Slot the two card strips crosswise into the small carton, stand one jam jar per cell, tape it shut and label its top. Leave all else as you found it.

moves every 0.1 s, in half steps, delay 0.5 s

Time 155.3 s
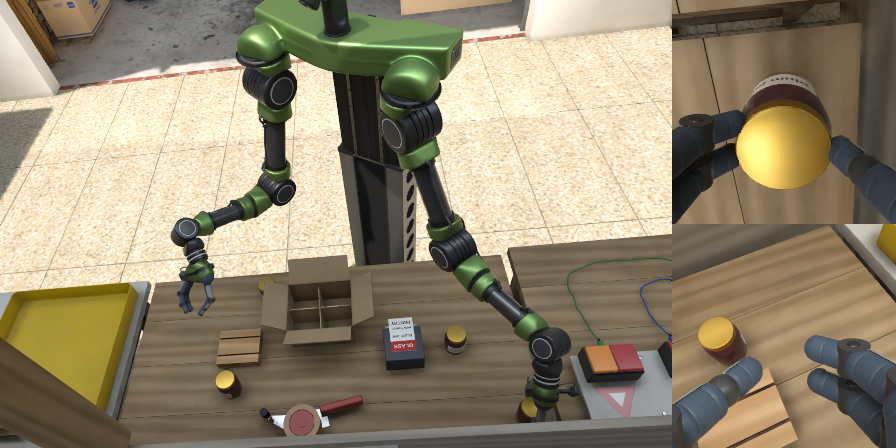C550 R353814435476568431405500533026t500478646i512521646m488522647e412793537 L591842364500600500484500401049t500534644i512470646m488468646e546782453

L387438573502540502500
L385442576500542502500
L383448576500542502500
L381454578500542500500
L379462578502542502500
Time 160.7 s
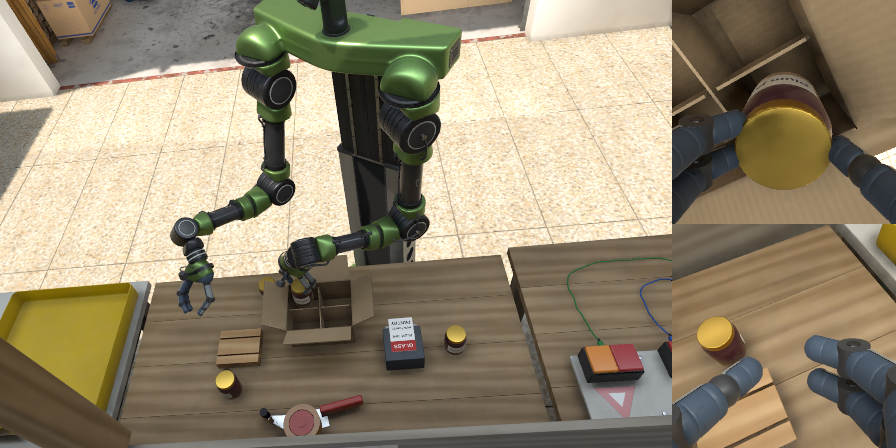C550 R353814435476568431405500533026t500478646i512521646m488522647e412793537 L428834463501600501415500553049t500534644i512470646m488468646e519794491

L502528502
L502518500
L502510502t500480496i500517496m500518496
Lt500493499i500506499m500506499
Lt500501500i500499500m500499500
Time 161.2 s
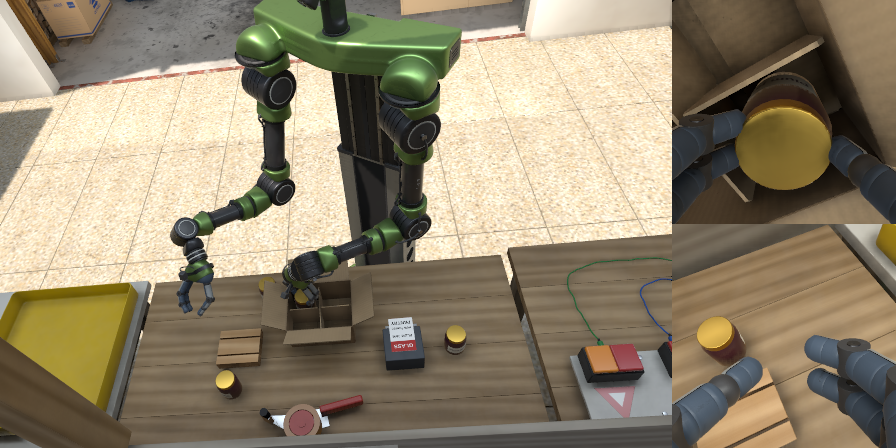C550 R353814435476568431405500533026t500478646i512521646m488522647e412793537 L428850463501600501415500553049t500534644i512470646m488468646e521794492

Lt500502500i500498500m500498500
Lt500503500i500497500m500497500
Lt500503500i500497500m500497500
hold
hold
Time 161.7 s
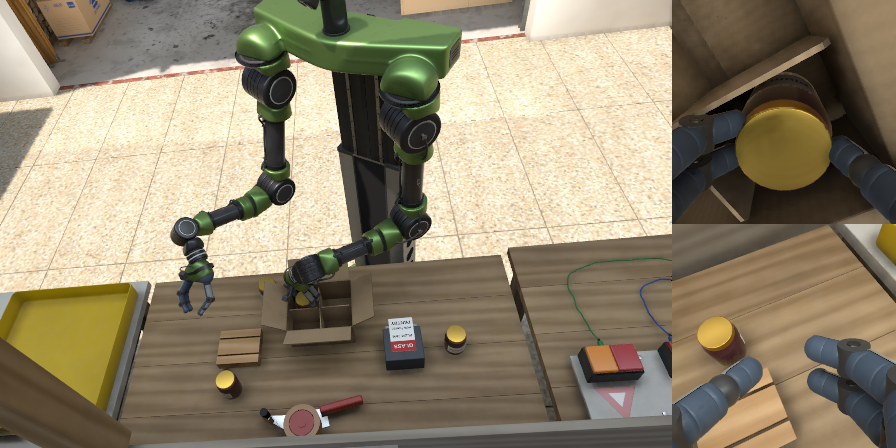C550 R353814435476568431405500533026t500478646i512521646m488522647e412792537 L428853463500600501415500553050t500535645i512469646m488467646e521794492

Lt500502500
hold
hold
R511504511503506494500t500492500i500508500m500508500 L500476500
R520508520507514489500t500483500i500517500m500516500 L500450500
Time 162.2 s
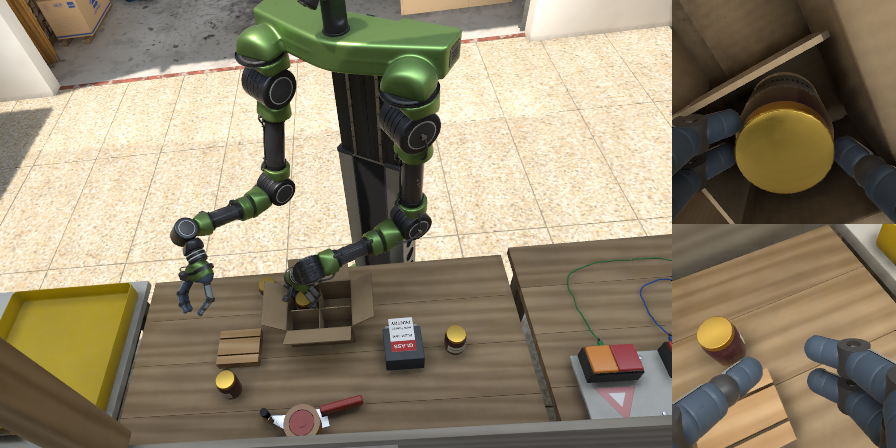C550 R353814435476568431405500533026t500478646i512521646m488522647e412793537 L429854463500600501415500553057t500538645i512465646m488464646e521794492

R534516535512526483500t500479500i500521500m500521500 L498416500i500499500m500499500
R545522548518534476500 L502394500498500500500t500499500i500497500
R558530561523544470500 L511380489494502503500
R565536570525550463500 L524378476491502507500t500499500
R572540575526556461500 L543392450483504514500t500500501
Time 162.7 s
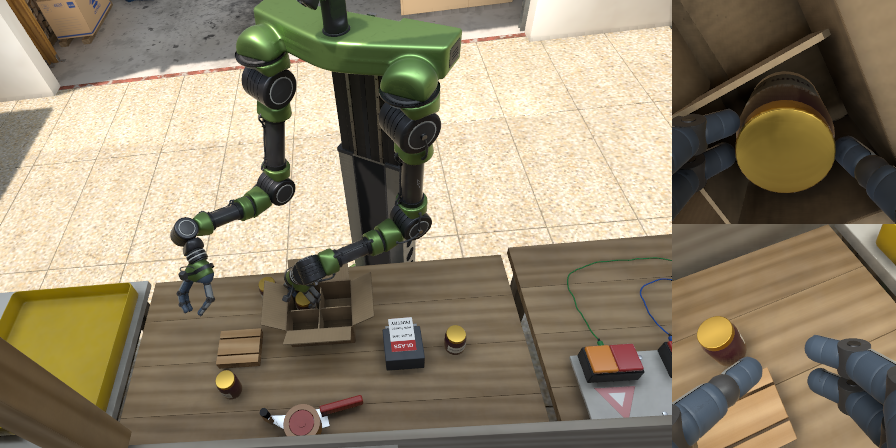C550 R353814435476568431406500533029t500476646i512522646m488523647e412793537 L429853463500600501415500553059t500539645i512465646m488463646e521794492

R572540577528558459500 L561414428476508518500t500500501
R574540579530558459500 L576430410468510523500
R572540579530558459500 L581440404464510526500
R572542579530558459500 L583442401465510528500
R570542580528558459500 L583444399464510526500
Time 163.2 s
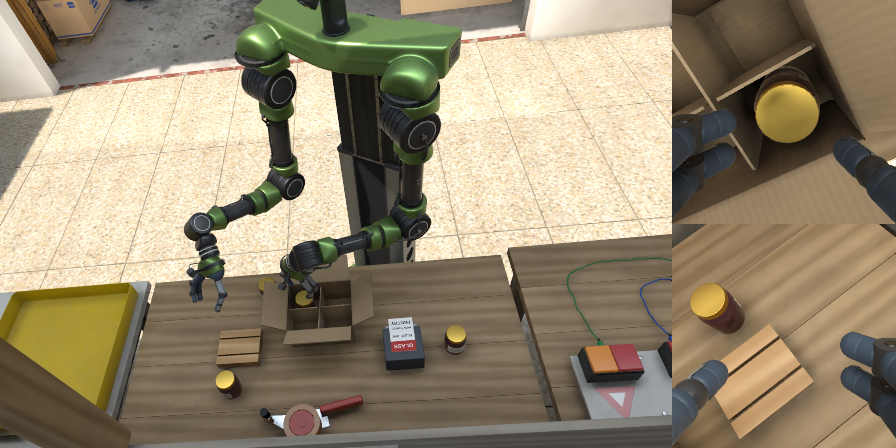C550 R361819445474580446417510555070t500456646i512543646m488543647e421794544 L429834461499600498415500553060t500539645i512463646m488463646e520794492

R570542578528558459500 L583444399464510526500
R568542578528558461500 L583446399462510526500
R563538570527552463500 L583446401463510528500
R556534563523546468500 L583446399463510528500
R543526550518536474500 L581446402464510526500
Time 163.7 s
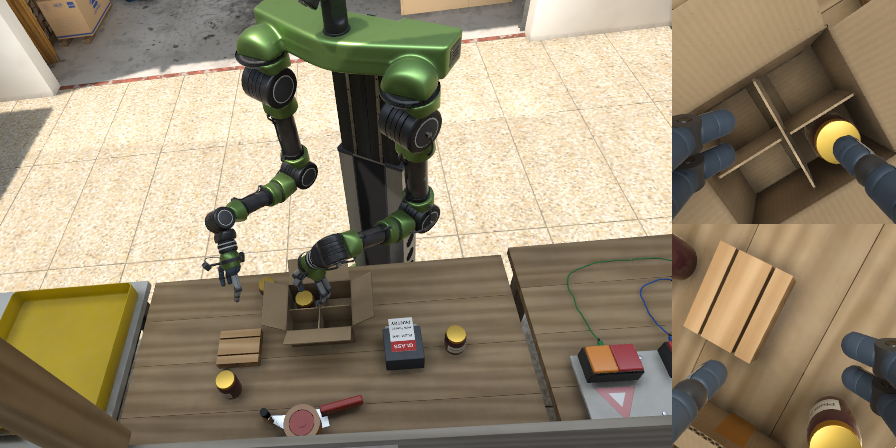C550 R376828461483595473449515585070t500456646i512543646m488543647e431794555 L443819444482596480419497558060t500539646i512462646m488462646e528794499

R532520537514526483500 L577450406466510523500
R518512522509516489500 L565458421472508521500
L550466439477506516500
L531478463485502510500
L516488480
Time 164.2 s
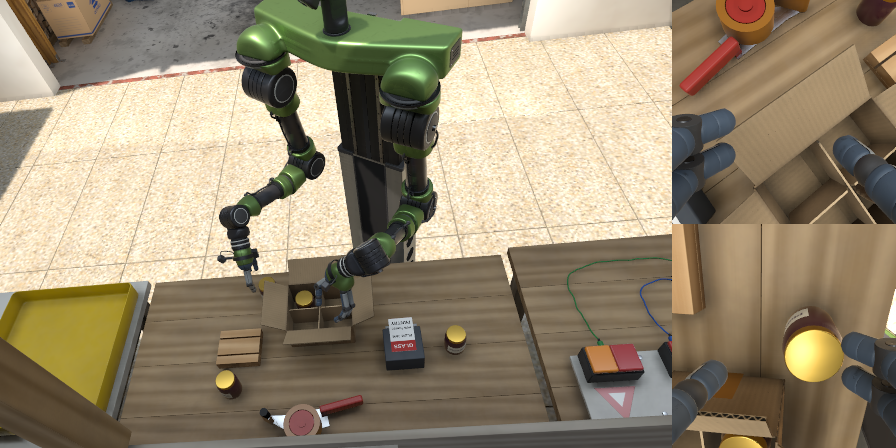C550 R390837477505600496490505599070t500456646i512543646m488543647e438792565 L460806421461582458424497565060t500539646i512462646m488462646e526793507

hold
hold
hold
hold
hold
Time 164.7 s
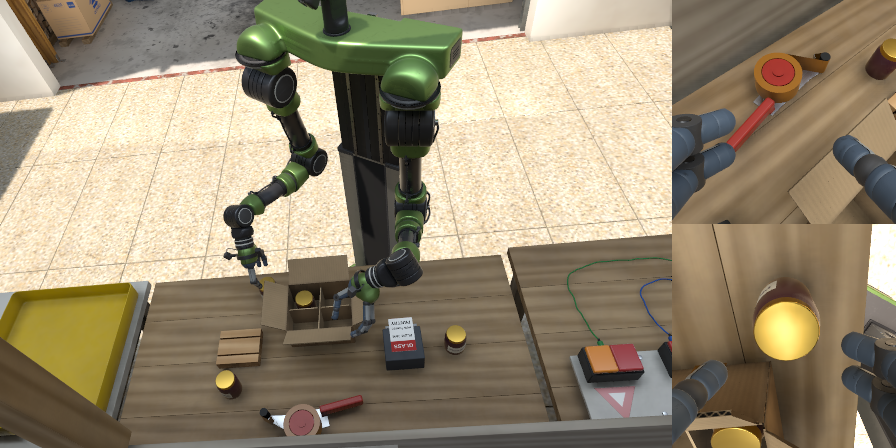C550 R393839481511599500499500600070t500456646i512543646m488543647e439792567 L470799407449569448428499569060t500539646i512462646m488462646e521794504

L500500504
hold
R500500502
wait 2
R502520502
R502542504
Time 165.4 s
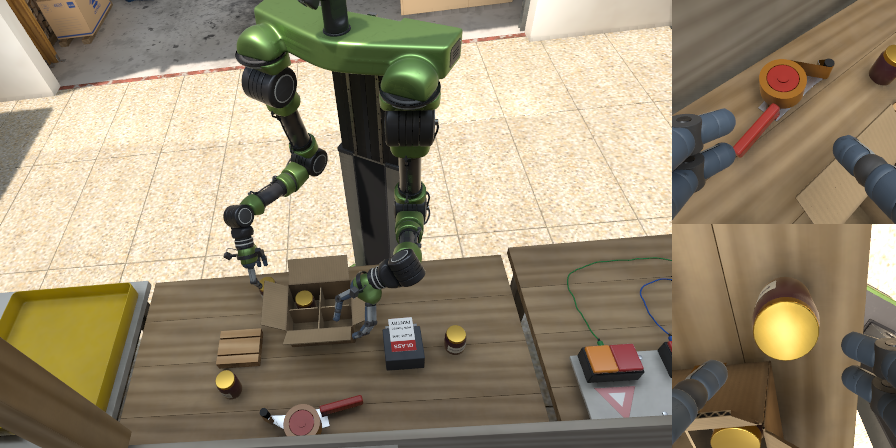C550 R393839481511599500499500600070t500456646i512543646m488543647e439792567 L471799407450568447428500569060t500539646i512462646m488462646e521794503

R504560504500498500500
R504566504
R504564504
R504556504
R504538502
R504520502
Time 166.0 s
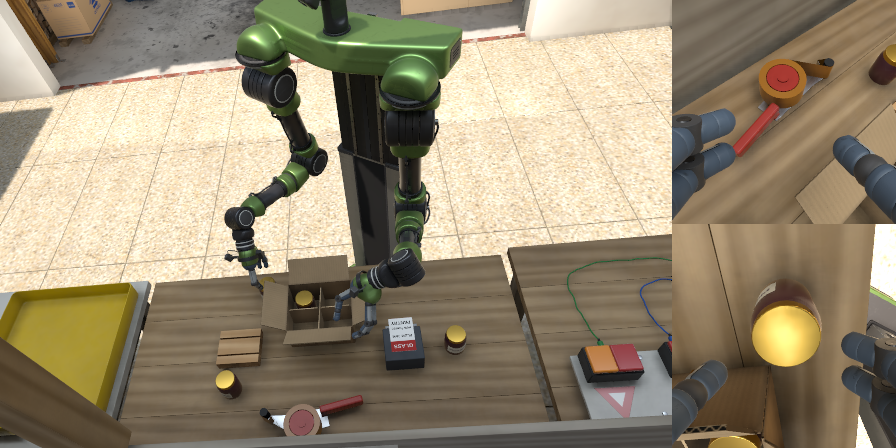C550 R393843481511599500499500600070t500456646i512543646m488543647e439792567 L471799407450568447428500569060t500539646i512462646m488462646e521794504

hold
Rt500504500i500496500m500496500
Rt500505500i500495500m500495500
Ri500495500
Rt500505500i500495500m500495500
